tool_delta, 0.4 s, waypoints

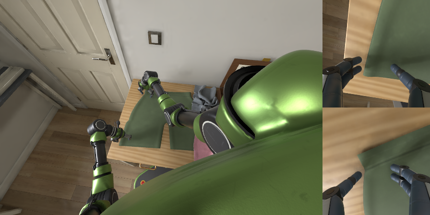R -120 841 610, 7 100 -1, 94 -7 -34, 65, tips 0 -42 145, 12 40 146, -12 40 146. L -259 840 233, 3 100 0, 100 -3 3, 65, tips 0 41 145, 12 -40 146, -12 -40 146. Base. Head -32 60. Camera 1666, 0 87 50, 100 0 0

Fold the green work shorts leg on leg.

R500500510500500500501t500499500i500501500m500501500 L500500511500500500501t500501500i500500500m500500500 B500500500 E501500
